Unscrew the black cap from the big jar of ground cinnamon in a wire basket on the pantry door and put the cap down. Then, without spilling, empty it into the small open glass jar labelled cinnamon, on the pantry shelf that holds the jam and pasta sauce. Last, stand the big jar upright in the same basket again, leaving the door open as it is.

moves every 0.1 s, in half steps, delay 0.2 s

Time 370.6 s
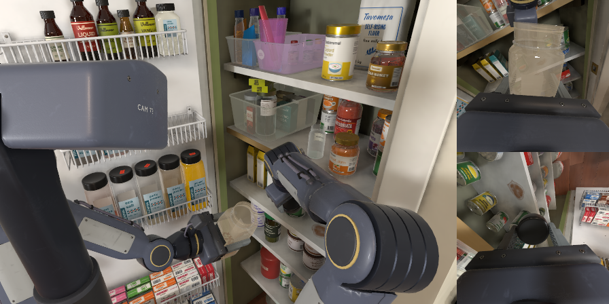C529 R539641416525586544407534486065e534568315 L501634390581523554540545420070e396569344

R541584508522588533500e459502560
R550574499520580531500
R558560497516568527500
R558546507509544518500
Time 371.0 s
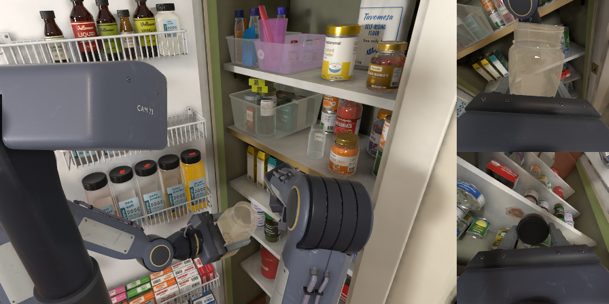C529 R546657419532587539411513544065e525568329 L500634390581523554540545420070e396569344

R557536519504522508500
R554530527502508504500
R550526529
R535518522
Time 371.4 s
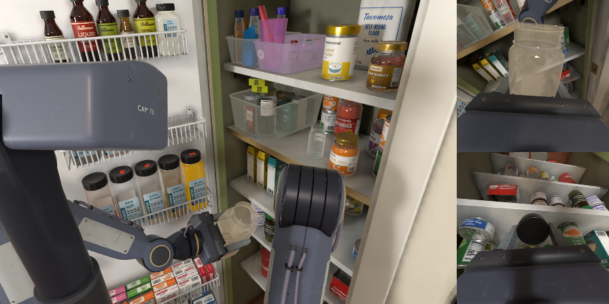C529 R561668422532588534427500568065e526572339 L500634390581523554540545420070e396569344

R521510513
R510502505
hold
R498498498
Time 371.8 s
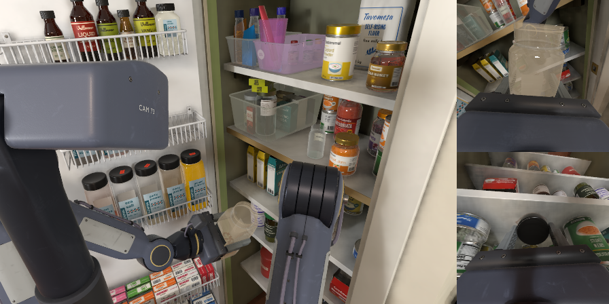C529 R566671426532588535427500568065e528575344 L500634390581523554540545420070e396569344

hold
hold
hold
R500502498500500500509
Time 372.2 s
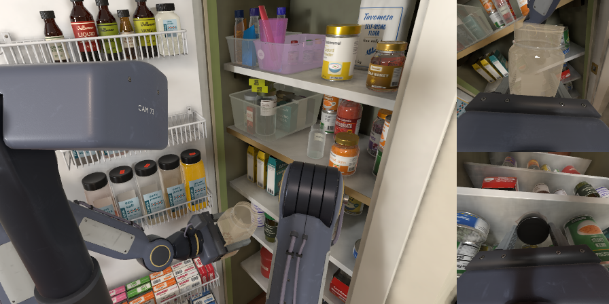C529 R566671426532588535427500568065e528575344 L500634390581523554540545420070e396569344

R500506498
R500512500
R500514502
R504514504
R506512506
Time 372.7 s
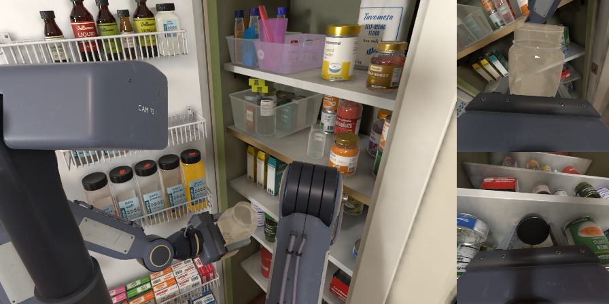C529 R567673427532588535427500568065e528575346 L500634390581523554540545420070e396569344

R508512506
R506512504
R504508502
R502506500
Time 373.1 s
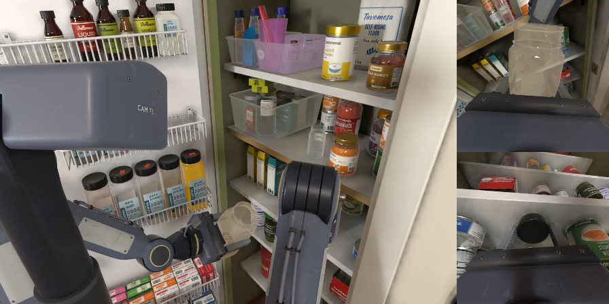C529 R568676428532588535426500568066e528577349 L500634390581523554540545420070e396569344

hold
hold
hold
R500500498500500498519
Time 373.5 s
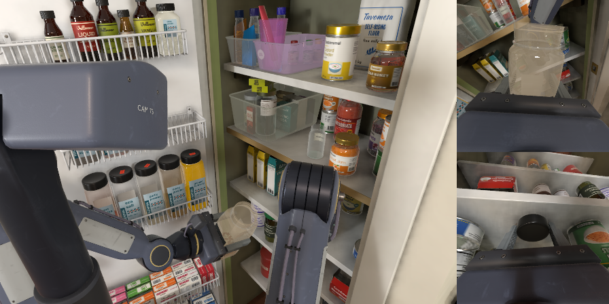C529 R568677429532588535427500568065e529577350 L500634390581523554540545420070e396569344

hold
hold
hold
hold
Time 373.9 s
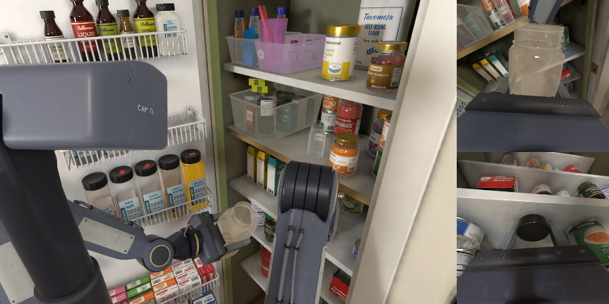C529 R568677429532588535427500568072e528577350 L500634390581523554540545420070e396569344

hold
R498496496
R496490494
R492478492500498500500
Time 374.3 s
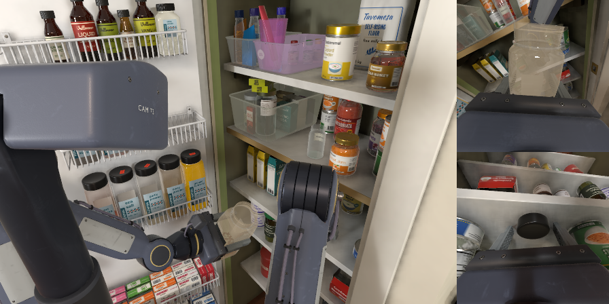C529 R568677428532588535427500568084e528577350 L500634390581523554540545420070e396569344

R485466491498496498500 L498498498500498500500
R473458490493484490500 L496498498500496498500
R461452492487470483500 L490496501498492496500
R452448495478454473500 L486494503496486494500
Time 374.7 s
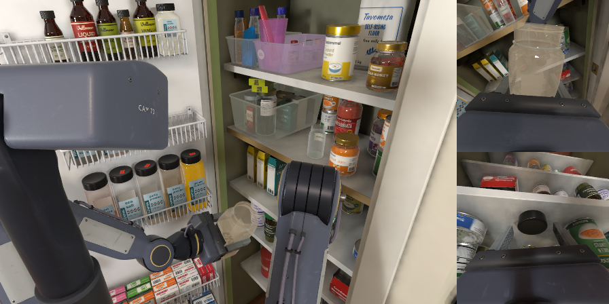C529 R565671427533588535423504564084e527575345 L500634390580522555542545421070e396569344

R442444497470438464500 L484494503496482492500
R437440492463430456500 L482494503496480492500
R441434483461430454500 L480492503496478492500
R445428477461428452500 L480492503498478492500
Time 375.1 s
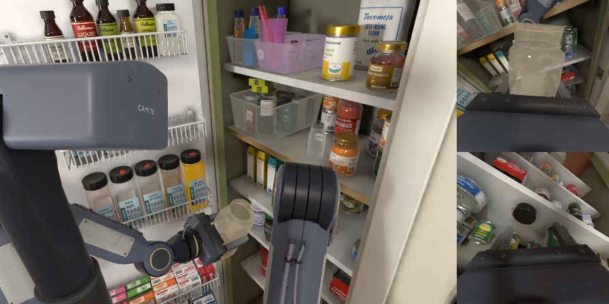C529 R554659426541585532409535523084e523571338 L497633391574521564553539425070e396569343

R452424475459430450500 L482492503498480492500
R459422476459436448500 L484492503498482492500
R465418478457438446500 L484492503497482490500
R475418483457440444500 L482494503497482490500
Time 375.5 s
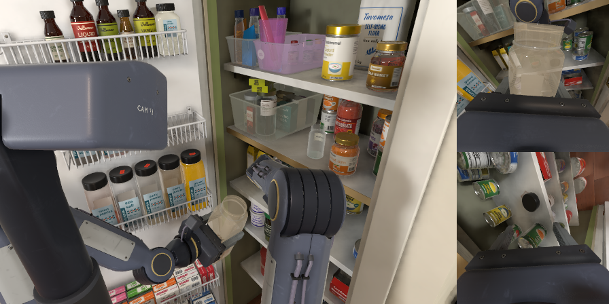C529 R543643421555577533432564463084e522568330 L493632392565518574566534433070e398568342

R483416489454442441500 L484494501498482492500
R492418498456446438500 L486494501498484494500
R499418510456448436500 L486492503498484492500
R507418522456450430500 L484492503498484492500
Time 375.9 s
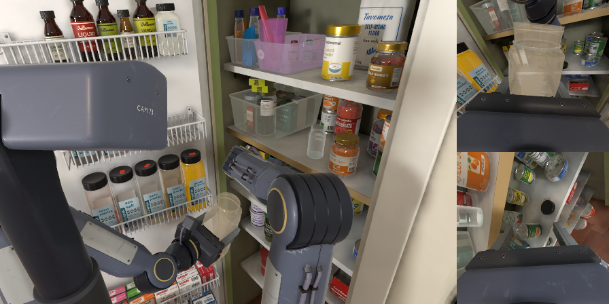C529 R539623419572558539494560420084e521567325 L489631393555516582577528443070e400568342

R514416535455450424500 L484494501500484492500
R519424543460458426500 L486494501500486494500
R521436543466466434500 L488496501500488494500
R516452537475474447500 L490496499500490496500
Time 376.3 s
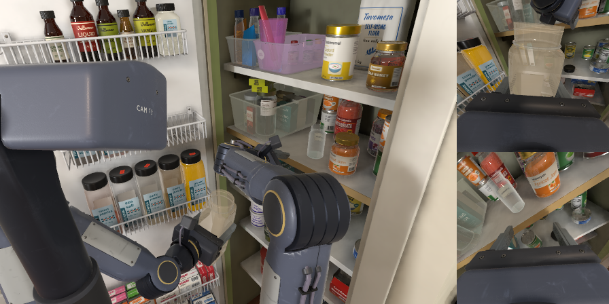C529 R542608426580534549542527413084e520567326 L487630393547514587584523451070e402568343

R514468525484482465500 L494496498500494498500
R507482514493490478500 L496496498500496498500
R502492504498496492500
hold
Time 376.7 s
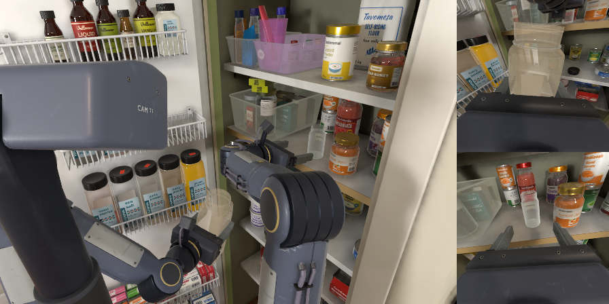C529 R544600432580518557558500418084e519567327 L485629394543513589587521455070e403568343

hold
hold
hold
R508498504502500500495
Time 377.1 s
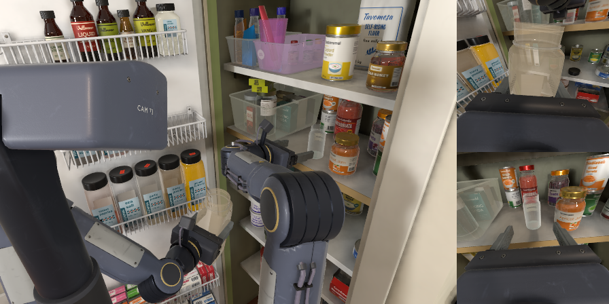C529 R544600433580518557558500419084e519567327 L485629394543513590587521455070e403568343

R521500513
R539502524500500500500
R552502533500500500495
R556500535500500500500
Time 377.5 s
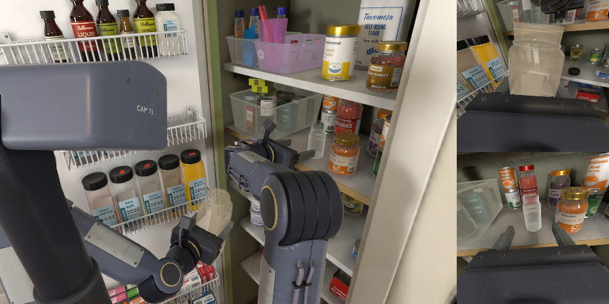C529 R549601436580517557558500419079e519568329 L485629394543513589587521455070e403568343

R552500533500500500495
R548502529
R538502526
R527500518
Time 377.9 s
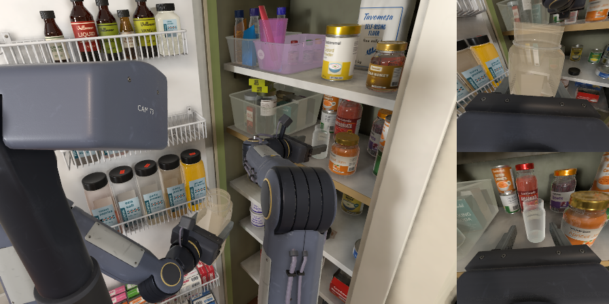C529 R560601444580518557558500418070e520570335 L485629394543513589587521455070e403568343

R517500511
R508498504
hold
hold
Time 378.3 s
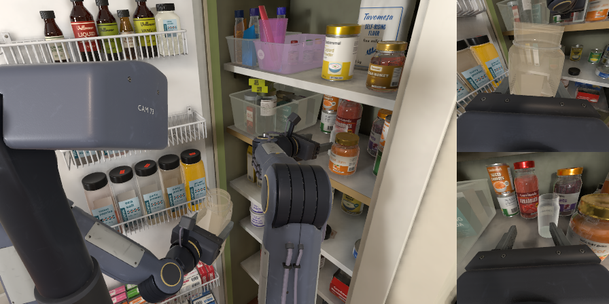C529 R565602447580518557558500419070e520571338 L485629394543513589587521455070e403568343

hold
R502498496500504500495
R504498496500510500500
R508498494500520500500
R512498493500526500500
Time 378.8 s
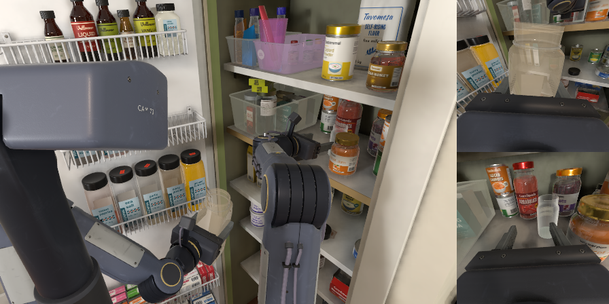C529 R566602447583518553554500416067e519571339 L485629394543513589587521455070e403568343

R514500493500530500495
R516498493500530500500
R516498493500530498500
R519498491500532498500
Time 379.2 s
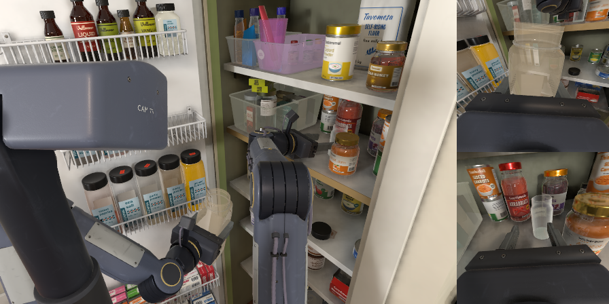C529 R568602446592518536537500407060e515575348 L485629394543513590587521455070e403568343

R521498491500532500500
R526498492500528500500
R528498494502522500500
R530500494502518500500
